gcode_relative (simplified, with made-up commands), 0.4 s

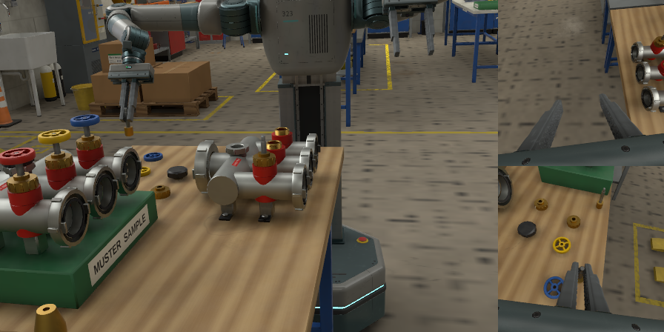R 476 -526 138, 60 -2 -80, -3 -100 0, 11. L 584 275 313, 61 2 -79, 3 -100 0, 70. Base. Camera 1982 55 513, -93 -14 -33, -13 99 -6

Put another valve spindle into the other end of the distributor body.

T1 G91 G1 X0.0 Y0.4 Z0.3 A0.0 B0.0 C0.0 S0.4
T2 G91 G1 X0.0 Y0.6 Z-0.1
M100 (base) -4.0 -43.9 3.4
